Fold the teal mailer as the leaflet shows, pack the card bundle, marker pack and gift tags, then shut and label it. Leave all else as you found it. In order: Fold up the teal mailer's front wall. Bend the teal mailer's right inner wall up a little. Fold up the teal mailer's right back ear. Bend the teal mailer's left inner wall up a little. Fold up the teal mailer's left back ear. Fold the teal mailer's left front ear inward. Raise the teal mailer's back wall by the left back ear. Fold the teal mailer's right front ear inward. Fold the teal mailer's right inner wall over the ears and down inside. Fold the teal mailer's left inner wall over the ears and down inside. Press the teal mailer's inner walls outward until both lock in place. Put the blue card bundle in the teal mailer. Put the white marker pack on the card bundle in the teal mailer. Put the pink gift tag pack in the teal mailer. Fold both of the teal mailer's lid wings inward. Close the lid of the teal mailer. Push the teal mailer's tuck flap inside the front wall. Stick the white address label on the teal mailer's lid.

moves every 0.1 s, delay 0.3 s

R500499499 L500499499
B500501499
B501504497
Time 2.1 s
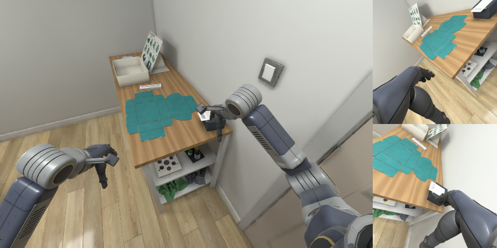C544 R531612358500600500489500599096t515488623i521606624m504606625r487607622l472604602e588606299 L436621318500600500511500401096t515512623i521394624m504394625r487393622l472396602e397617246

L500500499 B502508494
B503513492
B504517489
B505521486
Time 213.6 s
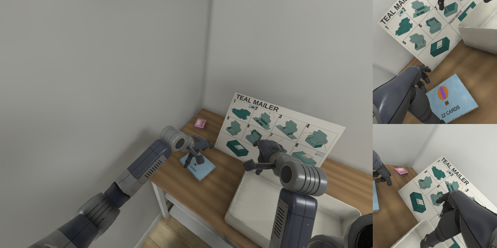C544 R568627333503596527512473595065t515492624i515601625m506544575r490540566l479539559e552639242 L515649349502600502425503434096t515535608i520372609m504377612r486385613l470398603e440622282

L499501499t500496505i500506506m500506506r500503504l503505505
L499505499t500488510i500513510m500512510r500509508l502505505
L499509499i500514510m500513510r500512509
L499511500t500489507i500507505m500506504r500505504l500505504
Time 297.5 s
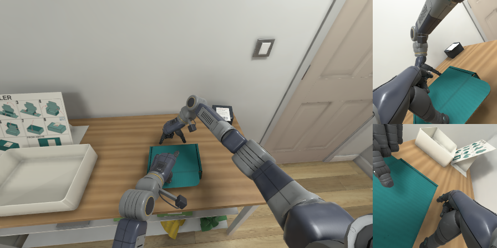C544 R484650369500600497400500492072t515488623i515606624m506543574r490540566l478540559e551601312 L489640330513588546476548415066t515506623i515394624m506456574r490460566l479461560e467633211

L500517501
L500517501502500500500
L500515502503500499500
L500513501
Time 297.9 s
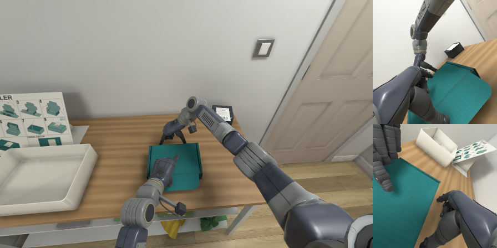C544 R484650369500600497400500492072t515488623i515606624m506543574r490540566l478540559e552601313 L488645329514586549476551417068t517508623i515394624m506456574r490460566l479461560e467632208

L500509501t499500500
hold
L501503502501500500500t498500500
hold
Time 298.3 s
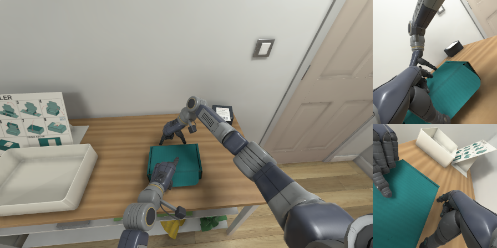C544 R484650369500600497400500492072t515488623i515606624m506543574r490540566l478540559e552601313 L488650330514585550477552418068t518508623i515394624m506456574r490460566l479461560e466631207

L501503501
Lt498500500
Lt498500500
hold
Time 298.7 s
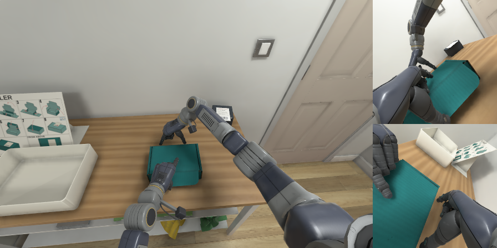C544 R484650369500600497400500492072t515488623i515606624m506543574r490540566l478540559e552601313 L488650330514585550477552418067t517507623i515394624m506456574r490460566l479461560e466631207

hold
Lt497500500
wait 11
Lt497501500
hold
hold
L500499504
L501493507499500500500
L501488509498501501500
L501485508498503501500t499499500
L502484507498505501500
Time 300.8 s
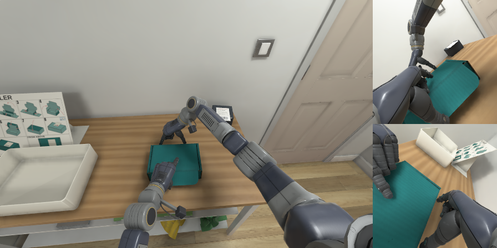C544 R484650369500600497400500492072t515488623i515606624m506543574r490540566l478540559e552601312 L489649331514586548477550417069t515509623i515394624m506456574r490460566l479461560e467632208

Ri501500500 L502485507497507501500
L501486508497509501500
L502487508497510501500
L504491507496512502500t500499500
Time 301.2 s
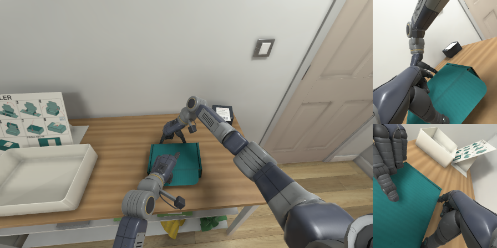C544 R484650369500600497400500492072t515488623i514606624m506543574r490540566l478540559e552601312 L489642334516589543469546417068t514509623i515394624m506456574r490460566l479461560e460637218

L504495508495515502500t501502500
Ri501500500 L504498510495517503500t501504500e453494548
L503501512495517504500e455488549
Ri502500500 L501502509494512504500
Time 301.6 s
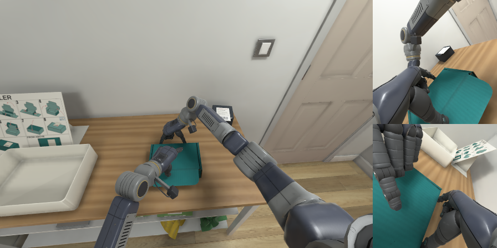C544 R484650369500600497400500492072t515488623i515606624m506543574r490540566l478540559e552601312 L491639338521592533451539422070t515510623i515394624m506456574r490460566l479461560e443639236

L502503502494505505500
L503504497493501506500
L503504495493500506500t498499500
L503504495493500506500
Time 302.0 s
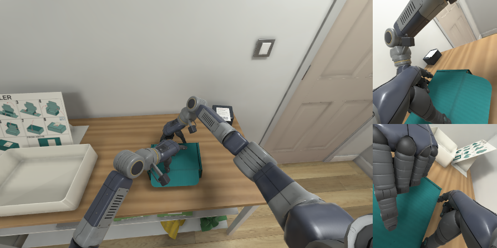C544 R485650369500600497400500492072t515488623i516605624m506543574r490540566l478540559e552601312 L492640340519596522438529427073t516513623i515394624m506456574r490460566l479461560e429634252

Ri500498500 L503504495493500507500
Ri500497501 L502504496492500507500
Ri500496501 L502505497491500508500t501500500
Ri500495501 L502505498491500508500
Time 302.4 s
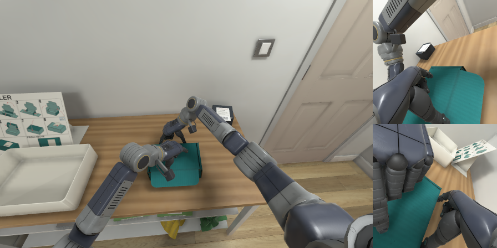C544 R484650369500600497400500492072t515488623i516605623m506543574r490540566l478540559e552601312 L493643338509599511436514425072t514512623i515394624m506456574r490460566l479461560e427631261

Ri500495501 L502505498490500508500
Ri500495501 L502504498493500506500
Ri500496501 L501503498497500503500
Ri500495501 Li501502501
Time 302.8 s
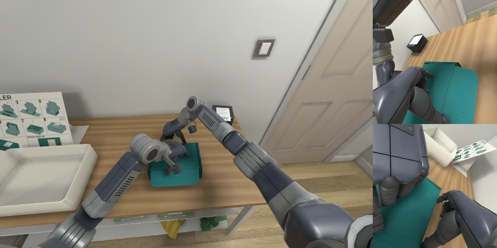C544 R484650369500600497400500492069t515488623i516599625m506543574r490540566l478540559e552601312 L493645337496600495435494424072t515512623i515393623m506456574r490460566l479461560e426626271

Ri500496501
Ri500496501
Li502503501
Ri500498501 Li502503501
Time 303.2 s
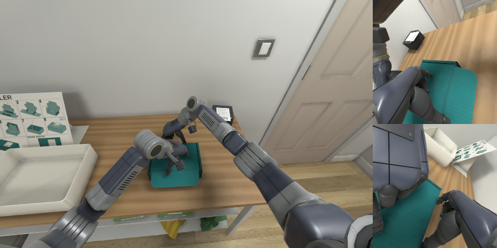C544 R484650369500600497400500492067t515487623i515595626m506543574r490540566l478540559e552601312 L493645337495600495436493424072t516512623i514393623m506456574r490460566l479461560e427625273

Ri501498501 Li502504501
R501500499i501499501
Ri501500500 Li501505502
Ri500501500
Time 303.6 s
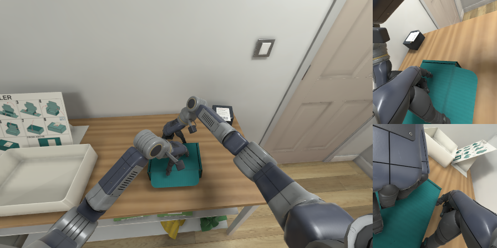C544 R484650369500600497400500492066t515487623i516592627m506543574r490540566l478540559e552601312 L493645337495600495436493424072t516512623i515393623m506456574r490460566l479461560e426625273

R501499498i500502499
Ri500503499 Li502506502
hold
Ri500503499
Li502507502
